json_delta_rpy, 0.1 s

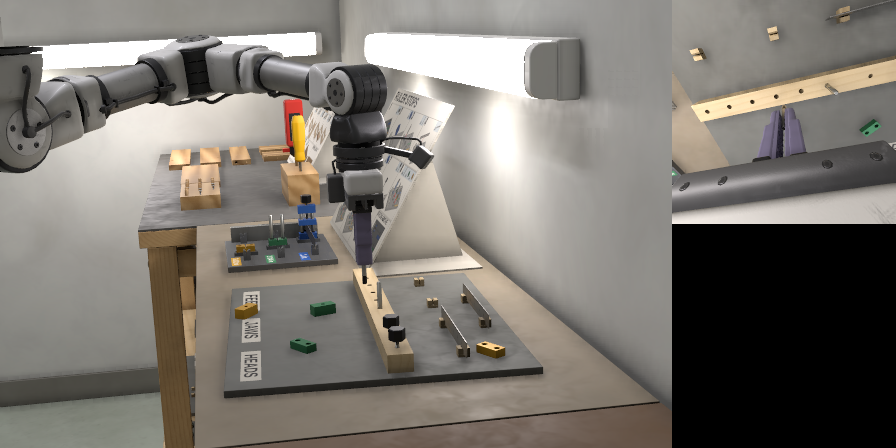R 709 -54 88, 0 0 -100, -5 -100 0, 5. Base. Camera 511 -1314 404, 12 97 -21, 99 -14 -5

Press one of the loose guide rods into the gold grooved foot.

{"arm": {"position": {"x": -7.9, "y": 21.9, "z": -0.2}, "grip": 0.00}}
